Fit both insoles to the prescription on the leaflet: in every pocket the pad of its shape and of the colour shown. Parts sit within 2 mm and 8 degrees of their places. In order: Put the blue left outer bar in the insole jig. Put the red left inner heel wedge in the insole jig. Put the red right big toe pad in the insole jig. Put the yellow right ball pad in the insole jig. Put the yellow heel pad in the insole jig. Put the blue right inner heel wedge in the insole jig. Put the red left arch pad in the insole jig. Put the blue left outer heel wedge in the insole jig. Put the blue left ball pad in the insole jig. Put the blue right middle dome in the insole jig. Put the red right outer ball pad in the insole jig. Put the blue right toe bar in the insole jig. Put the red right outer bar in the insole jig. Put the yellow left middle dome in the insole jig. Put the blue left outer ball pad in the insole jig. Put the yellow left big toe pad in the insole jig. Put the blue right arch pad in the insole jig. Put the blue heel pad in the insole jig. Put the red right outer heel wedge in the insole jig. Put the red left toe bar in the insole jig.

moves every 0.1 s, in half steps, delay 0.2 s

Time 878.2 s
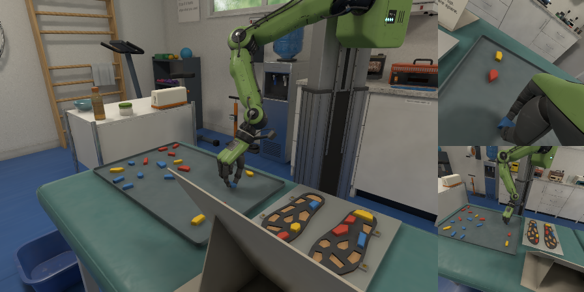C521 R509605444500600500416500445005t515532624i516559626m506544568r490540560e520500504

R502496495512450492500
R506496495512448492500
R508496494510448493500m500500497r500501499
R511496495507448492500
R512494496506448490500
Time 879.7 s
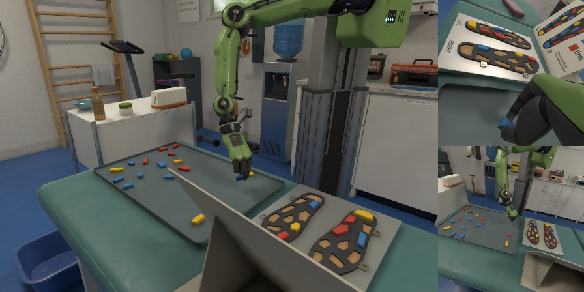C521 R518599444506599513531511406005t515532624i516559626m507545563r490543556e514485492

hold
B500500503
B500500512
B500500525
R501498497 B500500537
R503498496500498500500 B500500548
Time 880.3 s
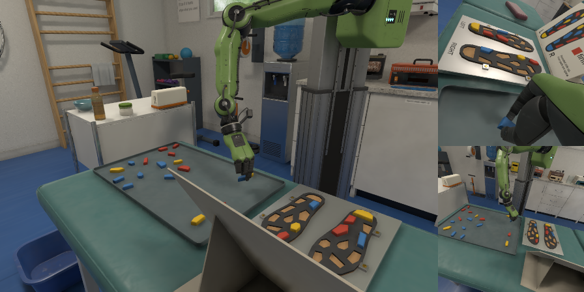C521 R521599440506599513535511407005t515532624i516559626m507545563r490543556e516485488

B500500558
B500500566
R502498499 B500500571
B500500574
B500500575
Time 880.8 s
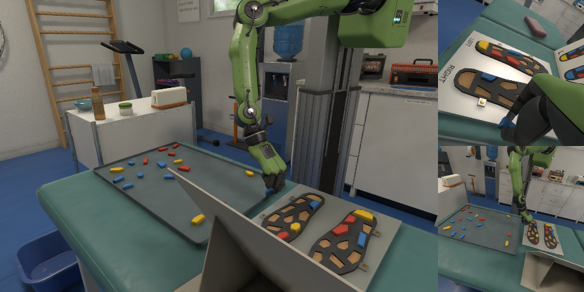C521 R543599416503599514556511418005t515532624i516559626m507545563r490543556e526485462

B500500574
B500500570
B500500564
B500500556
B501500546
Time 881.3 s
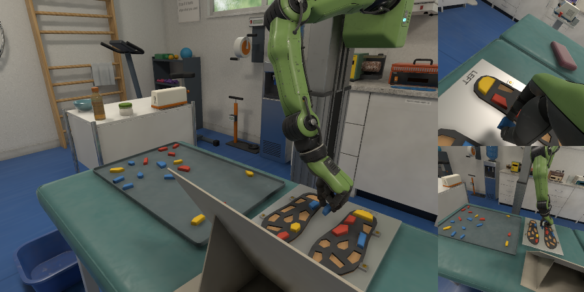C521 R575599395499599515576511436005t515532624i516559626m507545563r490543556e547485435

R498500501 B501500535
B500500523
R498500501 B500500511
R496500502
hold
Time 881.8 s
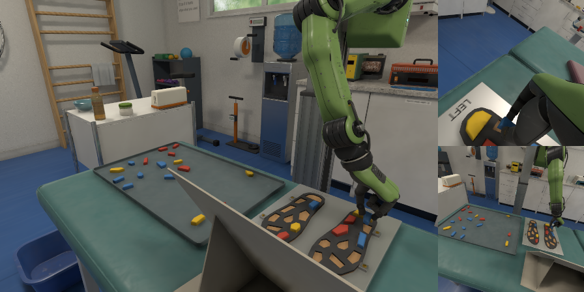C521 R590599389497599514583511445005t515532624i516559626m507545563r490543556e558485425

hold
hold
R503512501490500498500
R505524502481500498500
R504522503484500499500
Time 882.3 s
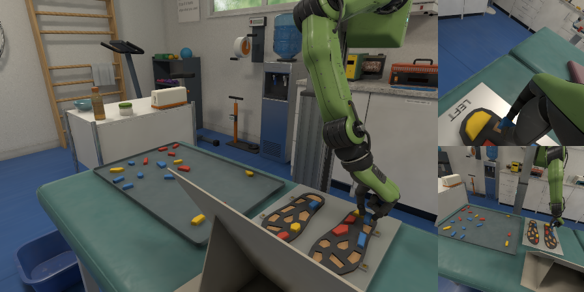C521 R590600389497599512583509445005t515532624i516559626m507545563r490543556e557487427

R501516502490500498500
R501512502493500499500
R501510502496500500500
R501506502496500500500
R500506500497500499500
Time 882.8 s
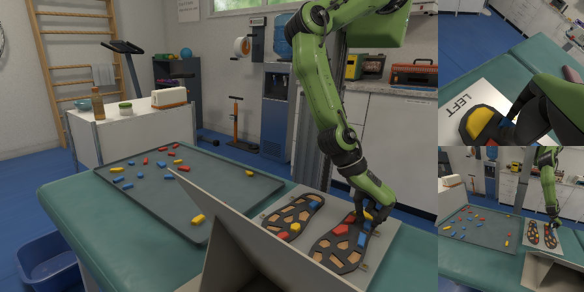C521 R591604389498600502583503444005t515532624i516559626m507545563r490543556e554494434

hold
hold
R500502500500500500500
hold
R500500500
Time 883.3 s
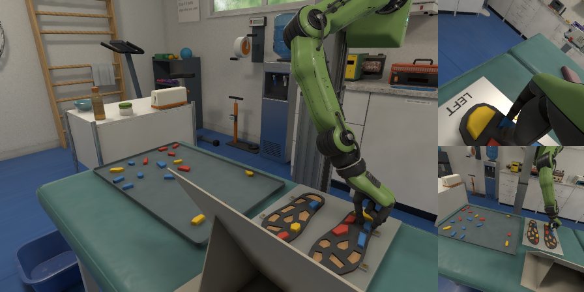C521 R591605389499600500583501444005t515532624i516558625m507545563r490543556e554495435

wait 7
Ri501491497
Rt501506499i501496499
Rt500499500i500501500
Rt500498500i500502500
Rt500498500i499503500
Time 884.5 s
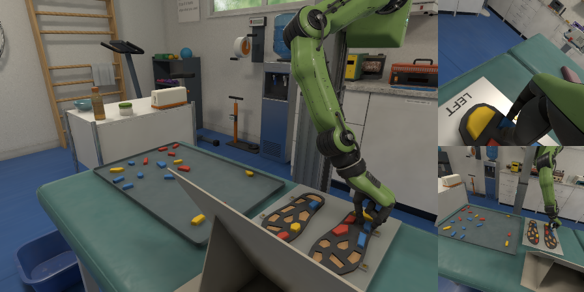C521 R591605389499600500583501444007t515530624i516558625m507545563r490543556e554495435

Rt500498500i499504500
hold
hold
R501500502t500501500i499504501
hold
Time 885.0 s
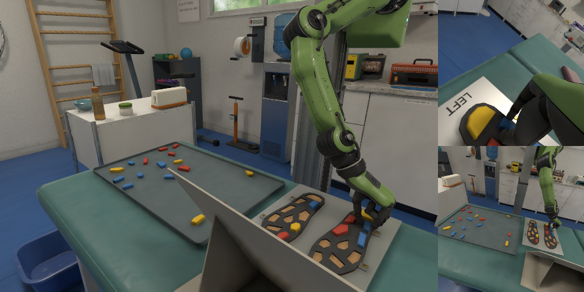C521 R591605389499600500583501444011t515528624i515562625m507545563r490543556e554495435

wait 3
R499496498i500503500
R499492498503500501500
R500486500510498502500i500503500m500500502r500499502
R500478500514498502500i500501500m500498504r500499505
R501474497516498501500m500498508r500499505
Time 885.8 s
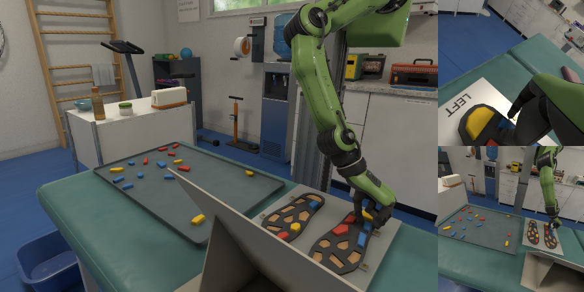C521 R590603389498600503583503445012t515529624i515565626m507545563r490542556e555492432

R501472497517498498500i500499500m500499504r500499506
R501474497518498495500m500500502r500499505
R499474498517498494500m500500502r500499504
R497482499513498495500
R500492500r500500501
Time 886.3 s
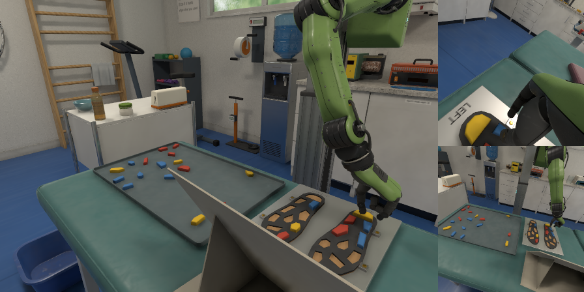C521 R591596389501598519584510447011t515529624i515566626m507543569r490540565e558484424

R500498500502500499500m500500502
Rm500500502
Rm500500502
Rm499500502 B496500500
Rm499501502 B485500500
B471500500
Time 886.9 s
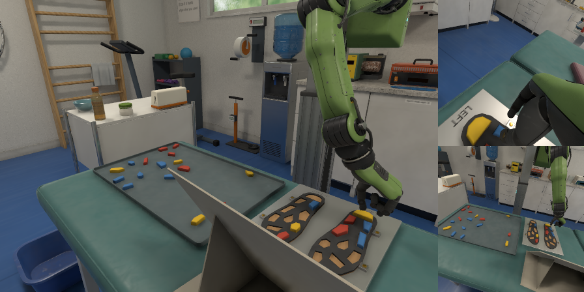C521 R590595389502598522585510448011t515529624i515566626m507543573r490540566e559483423

R496498505 B458500499
B449500498
B443500499
B441500499
B442500499
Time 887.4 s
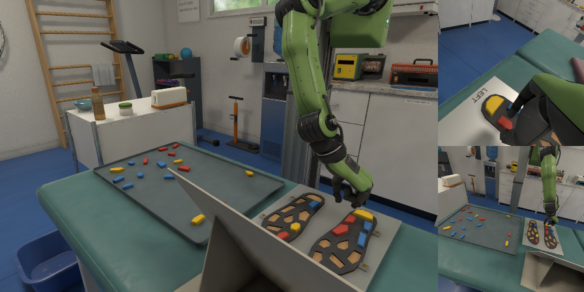C521 R574595402502598522585510448011t515529624i515566626m506544574r490540566e540483437

B448500499
B457500500
B470500500
B484500500
B495500497
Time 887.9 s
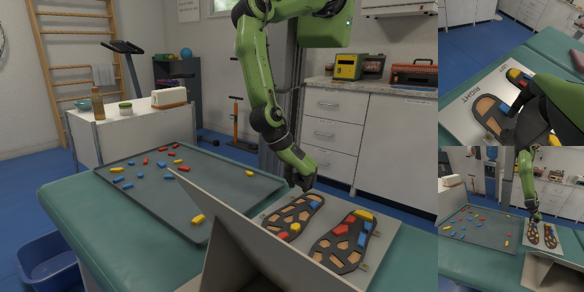C521 R551595419502598521585510448011t515529624i515566626m506544574r490540566e519483453

B500500490
B501500480
B501500469
B500500458
R496500502 B500500449
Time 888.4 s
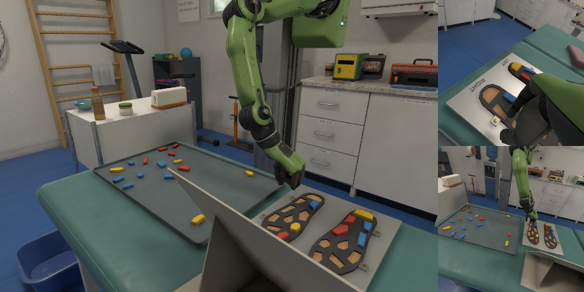C521 R544595422502598522582510444011t515529624i515566626m506544574r490540566e513483458

B500500441
B500500435
B500500430
B500500426
B500500422
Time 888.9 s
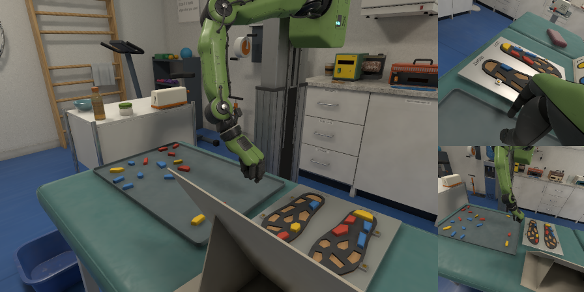C521 R517595436507598521568510428011t515529624i515566626m506544574r490540566e493483479

B500500422
R501500502500502500500 B500500423
B500500426
R500500500 B500500429
B500500435
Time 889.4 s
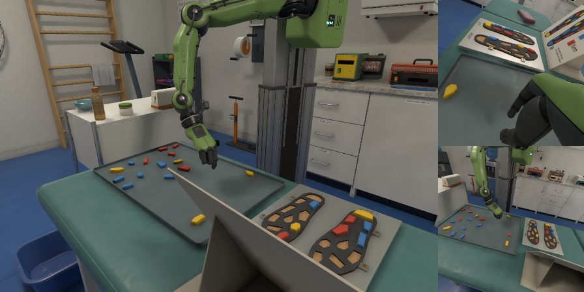C521 R486595464513598518543510410011t515529624i515566626m506544574r490540566e476483512

B500500441
R502500499 B500500449
B500500458
B500500468
R501498497500498500500 B500500478
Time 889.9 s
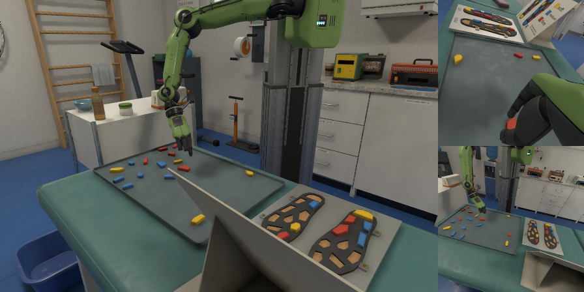C521 R468595491517598514522510403011t515529624i515566626m506544574r490540566e470483538

R503498496 B500500489
hold
hold
hold
hold
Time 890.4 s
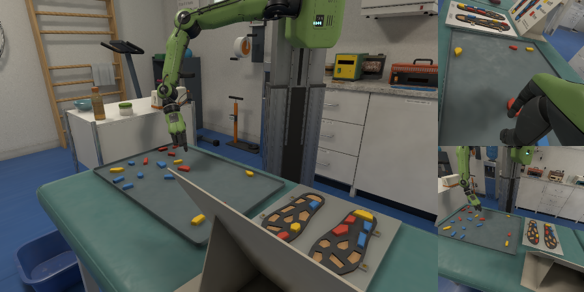C521 R465595497517598513517510402011t515529624i515566626m506544574r490540566e470483543

R460492496501508502500t500495500i499504500
R420482494500516504500
R408476491500518504500i500503500
R409472493498520505500
R411468497499520507500
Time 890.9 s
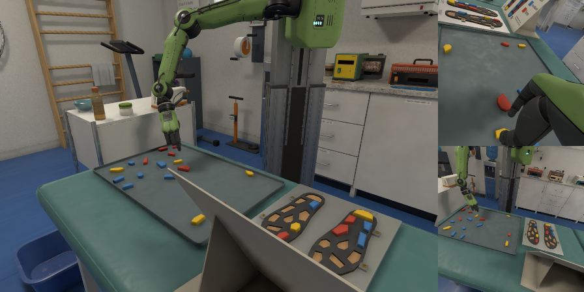C521 R454593496516598512509510401017t515525624i515569626m506544575r490540566e469483541

R413466497497520508500
R413464497496520509500
R413462502496522509500
R416458503497522511500
R418456502497522511500
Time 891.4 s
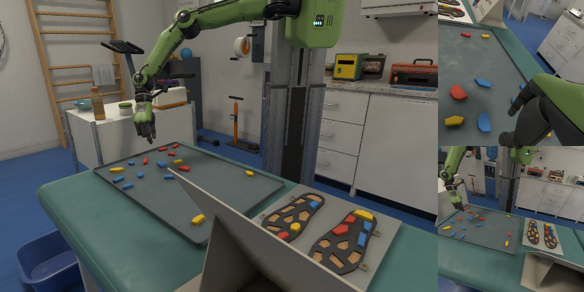C521 R429583495512599507490508401018t515524624i515569626m506544575r490540566e469484539

R419452504495522512500
R424452505495522512500
R437458505494520510500
R454468503496514509500
R476482501498508505500
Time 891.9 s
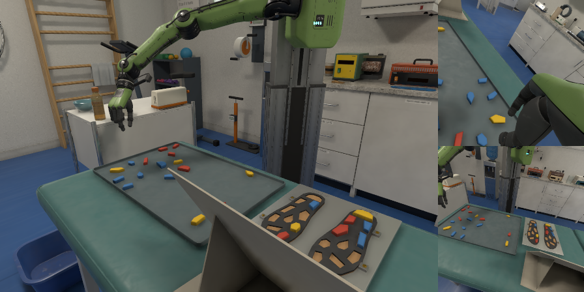C521 R407570496503600501468502405018t515524624i515569626m506544575r490540566e469484537

hold
R498500501
hold
hold
hold
R502504499
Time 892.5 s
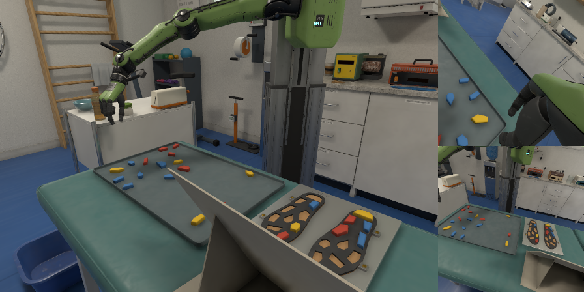C521 R402567496500600499463499407018t515524624i515569626m506544575r490540566e469483536

R502514499e500514500
R500528500e500530500
R498540501e500542500
R497550499e501546502
R500556500e502550504
R500552500e502546504
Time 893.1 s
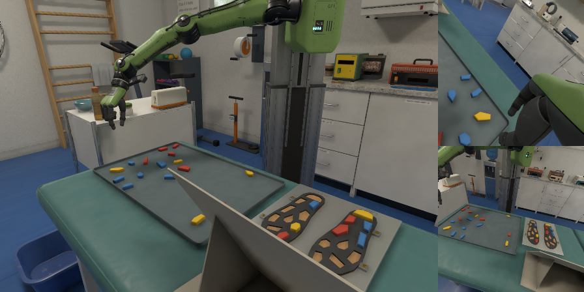C521 R402575496499600500463499407018t515524624i515569626m506544575r490540566e469492537

R499546498e501544502
R497544499e500544500
R497542499e500544500
R497544499e500544500
R499544498e500544500
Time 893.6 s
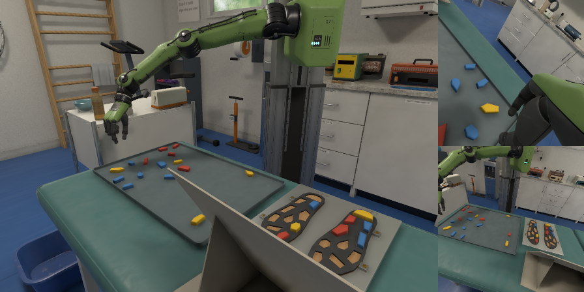C521 R403588497499600499463499407018t515524624i515569626m506544575r490540566e469505537

R499538498e499542498
R497524499e498532496
Re499514498
hold
hold
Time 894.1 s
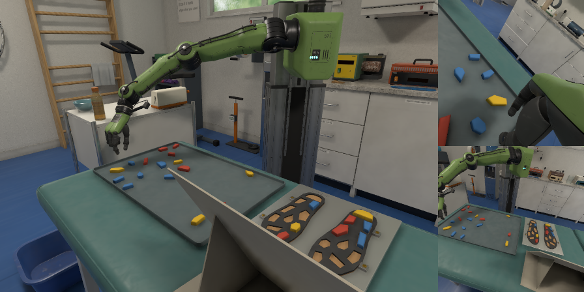C521 R402598496500600499464499407018t515524624i515569626m506544575r490540566e469514536

hold
hold
R524522494501506493500
R545542491504510487500
R539540493503508492500
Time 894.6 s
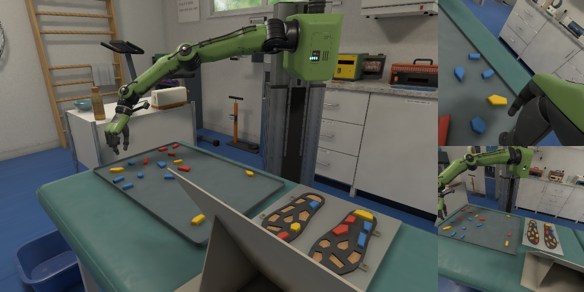C521 R403598496500600500463500407018t515524624i515569626m506544575r490540566e469513537

R520530494500504500500
R510522497500500504500
R506518499498500505500
R504512500498500505500
R503508501498498505500
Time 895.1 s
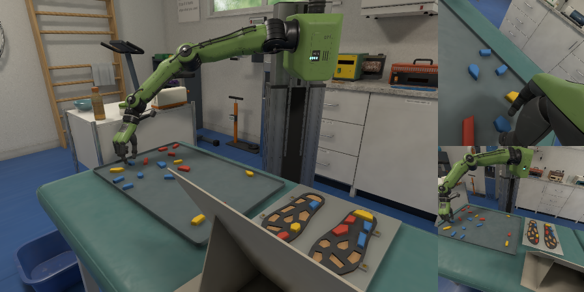C521 R410607495504600501459502409018t515524624i515569626m506544575r490540566e469515539

R500504500
hold
hold
Rt501504500i500495500
Rt501505500i500494500
Rt500505500i500494500
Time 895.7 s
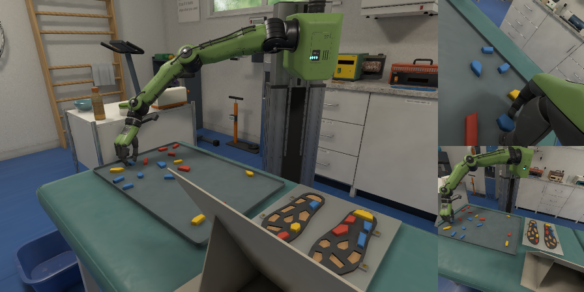C521 R410609495501600500459500409017t515524624i515569626m506544575r490540566e470516540

Rt500504500i500493500
Rt499504500i500494500
Rt500499500i500497499
Rt500504499i501494498m500500499
Rt501509497i502491496m500500497r500500497
